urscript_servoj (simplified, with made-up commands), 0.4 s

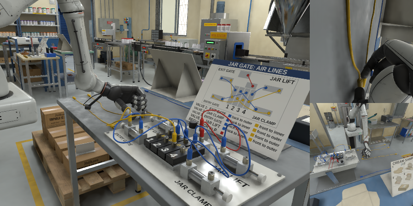R joints -16 49 121 64 -66 -57, 641 -31 7, 29 -77 -57, 93 36 0, 11, tips 24 43 155, 25 90 157, 9 61 105, -14 57 93, -31 56 84. Torso joints 582. Base. Camera -2 -849 390, 63 72 -29, 76 -65 2
servoj([-0.2717, 0.8565, 2.1179, 1.1198, -1.1449, -1.0022])
rq_move(234)
set_thumb([0.024, 0.043, 0.155])
set_index([0.025, 0.090, 0.157])
set_middle([0.009, 0.061, 0.105])
set_ring([-0.014, 0.057, 0.093])
set_little([-0.031, 0.056, 0.084])
set_torso([0.582])
set_base([0.000, 0.000, 0.0000])

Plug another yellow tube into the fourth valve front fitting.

servoj([-0.2709, 0.8618, 2.1153, 1.1167, -1.1454, -0.9989])
rq_move(246)
set_thumb([0.024, 0.047, 0.155])
set_index([0.026, 0.085, 0.157])
set_little([-0.030, 0.055, 0.084])
set_base([0.000, 0.000, 0.0001])
